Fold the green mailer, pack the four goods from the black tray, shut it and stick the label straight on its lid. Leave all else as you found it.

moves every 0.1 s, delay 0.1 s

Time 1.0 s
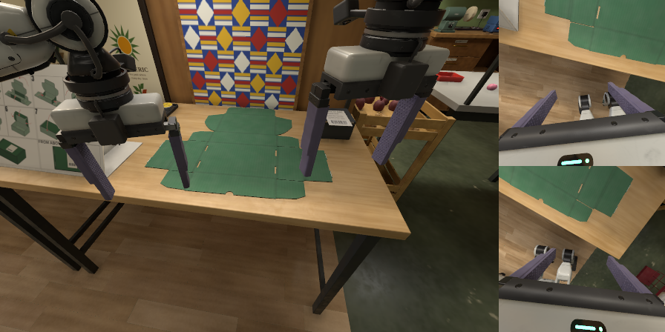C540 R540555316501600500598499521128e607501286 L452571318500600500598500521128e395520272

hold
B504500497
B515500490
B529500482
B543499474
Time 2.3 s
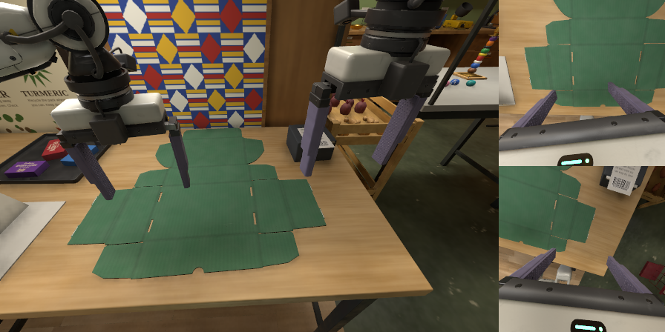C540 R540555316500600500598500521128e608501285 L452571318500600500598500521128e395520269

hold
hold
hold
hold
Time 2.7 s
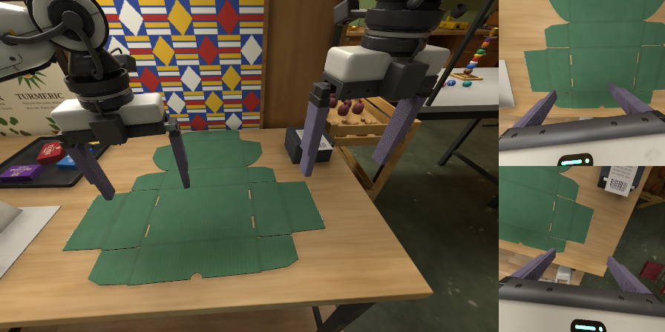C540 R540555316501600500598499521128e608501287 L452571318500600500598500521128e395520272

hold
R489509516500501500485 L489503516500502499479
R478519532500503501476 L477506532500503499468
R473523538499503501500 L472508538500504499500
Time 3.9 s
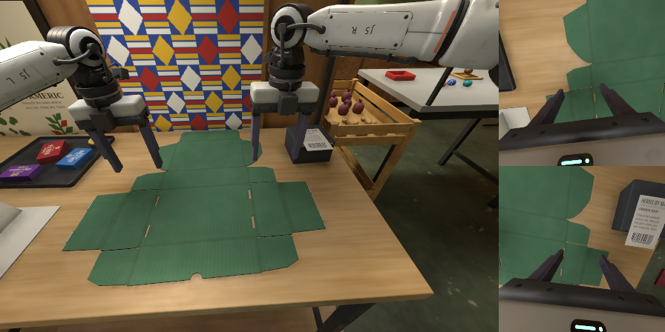C540 R515578352497600499599503512090e579508307 L429585350505600499599496510090e404528279

R488528518e481512508
R492520511501501501500 L500500501
R496511506 L500500500
R498504503
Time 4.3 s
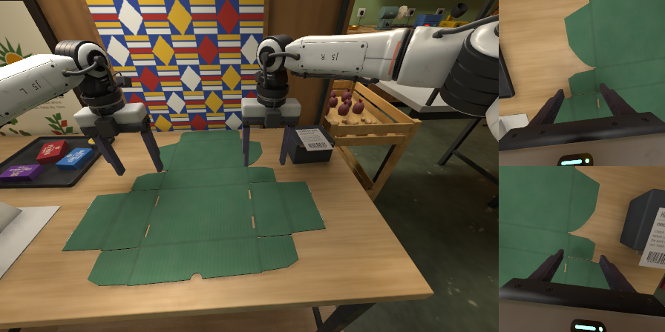C540 R510588359496600499599504509090e570514311 L428589352504600500600496509090e405530280

hold
hold
hold
R500511500 L501512500
R499523500 L501523501
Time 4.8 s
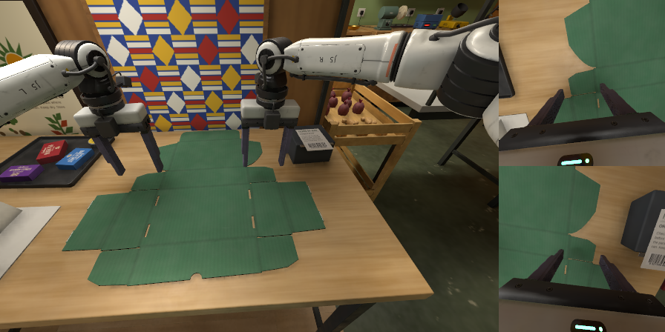C540 R510589359496600500599504510090e570515311 L428589352504600500600496509090e405530280

R499527500 L501527501
R498524499 L502523500
R496514499 L504514500
R494505500 L506505501
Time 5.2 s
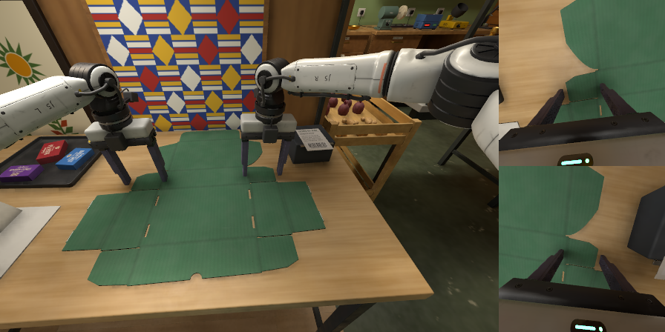C540 R509599359496600500599504510090e570520312 L429599352504600500600496509090e405535280

R491504499 L508503501
R489501499499500502488 L510500501500500499488
R490491499 L509490501500500498500
R490478499500500503474 L509478501500500498474
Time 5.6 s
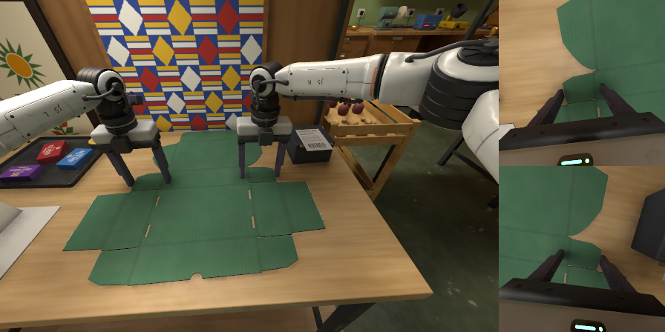C540 R507599359498600500600502509090e567520313 L431600352503600500600497510091e406536281

R487470498 L513471501501501497500
R479470496500499506474 L521471501501502495460
R472477496499499508500 L532479503500502491479
R465487495498499511487e494497499 L538489503500502489485
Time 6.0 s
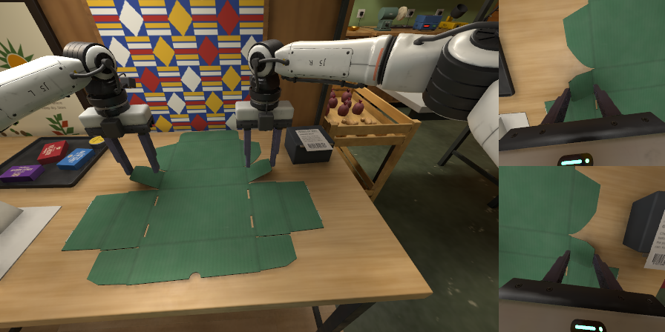C540 R507587360498600501600502508050e566515312 L430587353502600501599498510051e407530282

R467496495498499512500e499501500 L534499503500501487500
R468505496497499513493e503507501 L531507503500500486494
R470512496497500514500e507513503 L528513503500500485500
R473519496498500514500 L525518503500500485500
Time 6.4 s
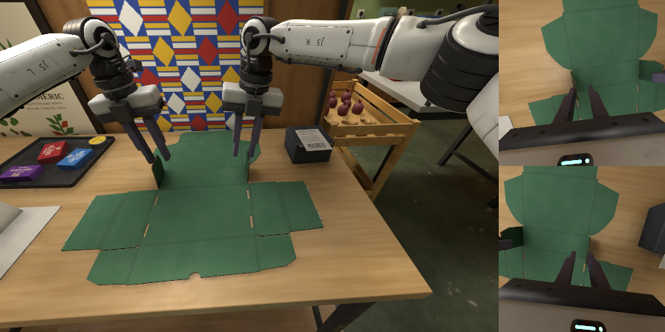C540 R494580359483599499598517509030e563514312 L444580354517599502598483509031e410528283

R479527497498500513500 L520525502500500486500
R480524499498500514500 L520521502502500487500
R484522498499500513500 L516522501502500488500
R487523499499500510500 L513523502501500490500
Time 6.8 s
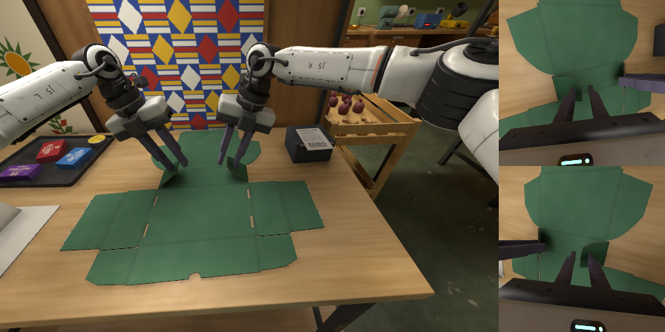C540 R484588357464593496593536508031e567522313 L454588354536593503593464508031e407537281

R493515500499500506500 L507515501500500494500
R499502500500500502504 L501503500500500498504
R506489500501500496500 L494490499500500504500
R513478501501500490513 L486478499499500510513
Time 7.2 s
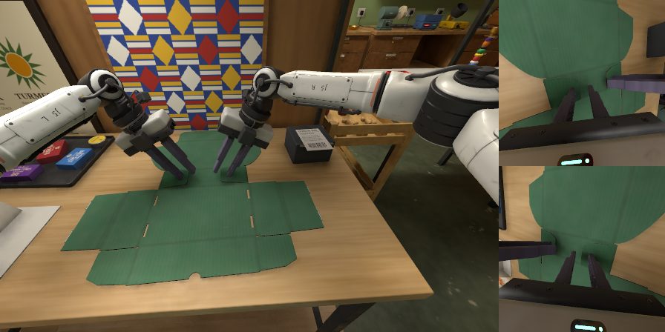C540 R481594357455589496589545508031e570527314 L457594355545589504589455508031e405542280

R520475502501500487500 L480474498499500513500
R524480502501500486515 L477480497499500514513
R525487497501500486500 L476487492498500514500
R525492490501500487507e501480494 L477492485498500513507
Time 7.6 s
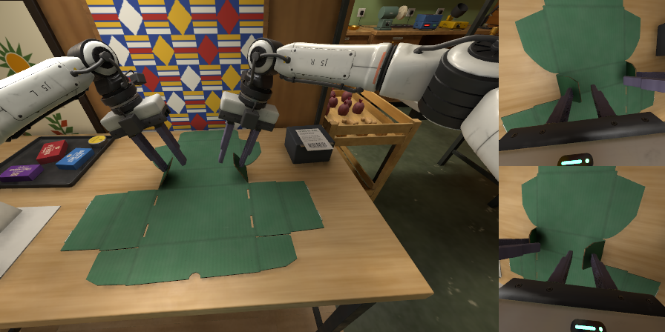C540 R489585357471596497595529509046e567519312 L449585354529596503595471508046e407533281

R522497477501500490500 L482497473499500509500
R518500465501500494511 L488501462500500506512
R516504456500499496500 L492504454499500504500e463499473
R516506452500500497512 L494506450499500502511
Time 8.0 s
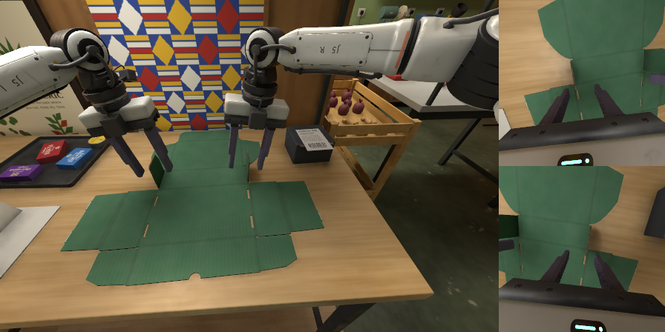C540 R498583348486599499599514509064e572511309 L441583343514599502599486509064e398530276

R517509451499500497500 L493508448499500502500
R518510450499500497512e522492490 L492511448498500502512
R519511451499500497500e519493490 L491512448498500503500
R519511452499500497500e517494490 L491511448498500503500
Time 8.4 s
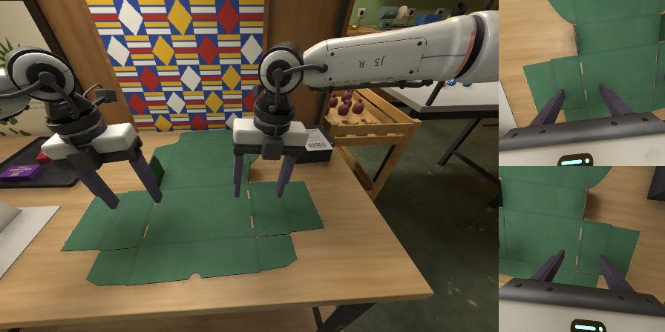C540 R506587326490600500599510509088e584508305 L438587320509600502599490509087e383531263

R517510455499500497500 L492510452498500502500
R515508461499500497500 L493509459499500502500
R511506473 L495506472
R506504486499499499503 L498503484498501501503
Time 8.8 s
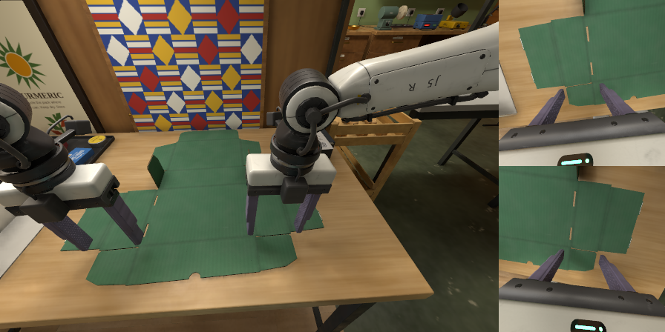C540 R514591307494600500599506509088e590505301 L434591300505600502599495510087e374533250

R502502494 L500502494498500500500
hold
hold
hold
